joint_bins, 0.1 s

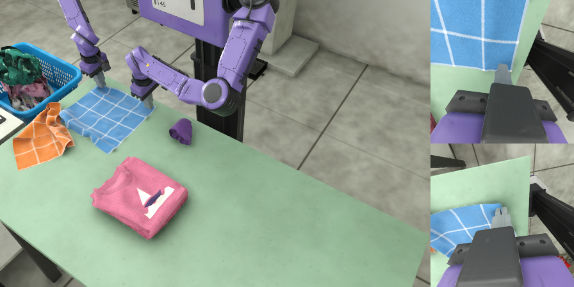R joints 72 85 59 134 -107 -71 169, 257 -302 828, -5 0 -100, -100 -1 5, 2. L joints 52 10 81 106 -96 -101 42, 248 -74 829, -6 -4 -100, -100 -1 6, 0. Torso joints 842. Base. Camera 984 705 1835, -54 -36 -76, -55 84 0

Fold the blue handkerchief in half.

128 129 128 129 133 124 127 0 124 131 132 130 129 130 123 0 128 128 128 128
